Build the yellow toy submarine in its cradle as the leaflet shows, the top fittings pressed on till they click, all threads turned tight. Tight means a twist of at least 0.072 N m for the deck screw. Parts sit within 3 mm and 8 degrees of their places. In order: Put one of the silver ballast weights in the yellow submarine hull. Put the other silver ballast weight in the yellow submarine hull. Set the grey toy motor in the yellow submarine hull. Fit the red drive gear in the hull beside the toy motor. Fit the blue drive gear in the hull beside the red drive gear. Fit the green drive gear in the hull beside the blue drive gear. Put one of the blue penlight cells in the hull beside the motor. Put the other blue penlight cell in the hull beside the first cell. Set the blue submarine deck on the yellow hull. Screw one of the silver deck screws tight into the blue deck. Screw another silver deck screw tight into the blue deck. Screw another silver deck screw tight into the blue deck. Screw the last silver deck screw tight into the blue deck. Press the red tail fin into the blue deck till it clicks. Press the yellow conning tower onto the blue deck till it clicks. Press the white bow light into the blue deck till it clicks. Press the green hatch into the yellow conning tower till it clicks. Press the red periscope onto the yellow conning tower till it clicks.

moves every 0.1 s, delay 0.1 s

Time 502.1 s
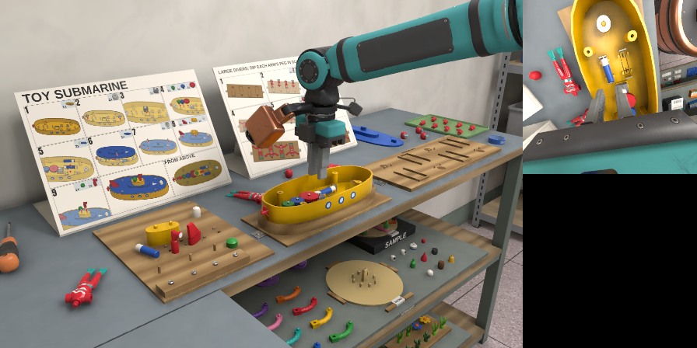C522 R529598491500600499555500417020

R445492464500523500500
R445496463500524500500
R445498464500524501500
R446500464500525501500
R446501464500526501500
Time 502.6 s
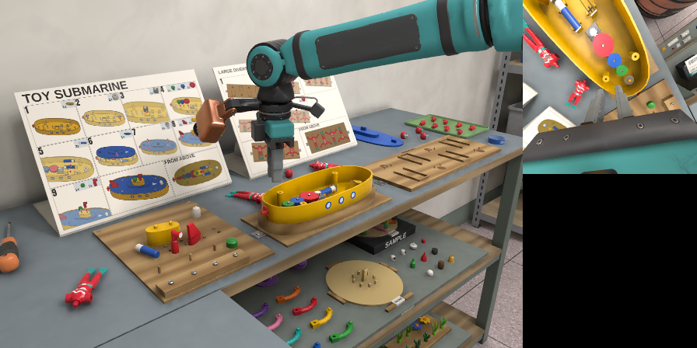C522 R505594475501600500522500403020

R446502464500526500500
R445503464500525500500
R445504464500524501500
R446505464500524501500
R446506464500523501500
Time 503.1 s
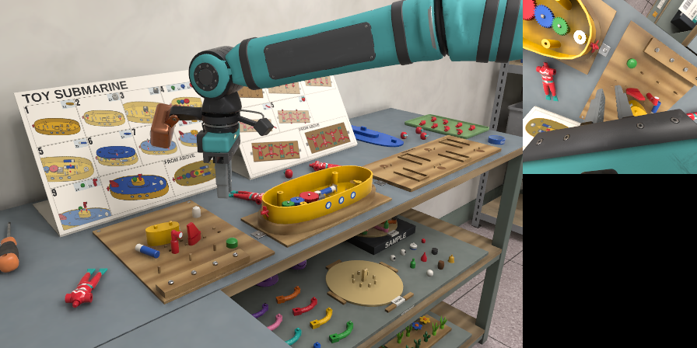C522 R480596458501600500483500401020

R446506465500522501500
R448507466500519501500
R453508469500516501500
R462508474500511500500
R473508482
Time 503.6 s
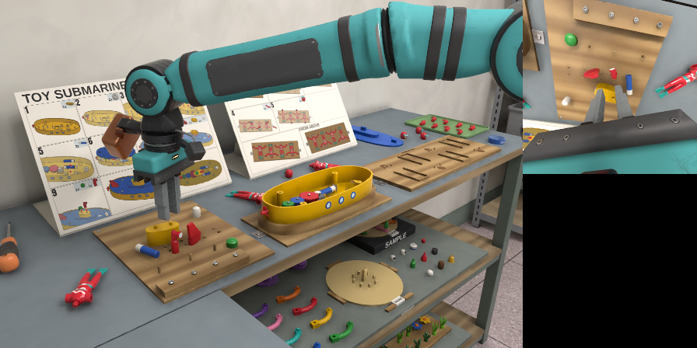C522 R456599443500600500452500412020

R484506489
R492504495
R498503498499500501500
hold
hold
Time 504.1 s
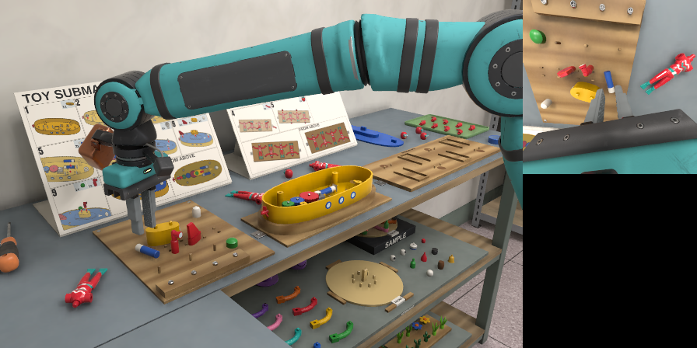C522 R448603437500600500448501415020

R501498500
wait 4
R502498502
hold
hold
hold
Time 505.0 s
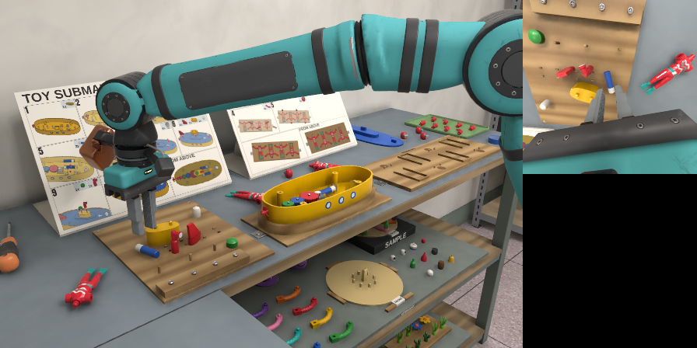C522 R448603437500600500448500415020

hold
R501506500500500500504
R502515500
R501522500
R501522500
R501518500
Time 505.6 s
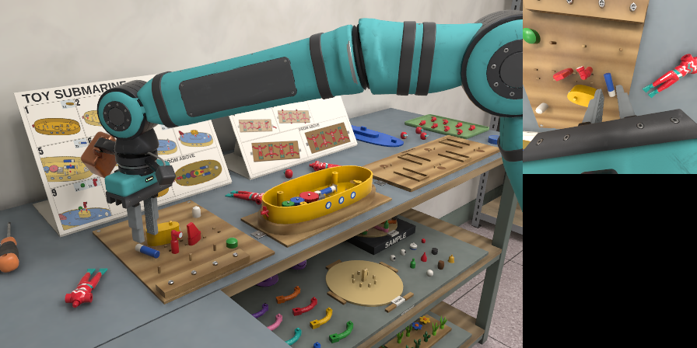C522 R448607437500600500448500415024

R502514500
R502508501
R501505501
hold
R501500500
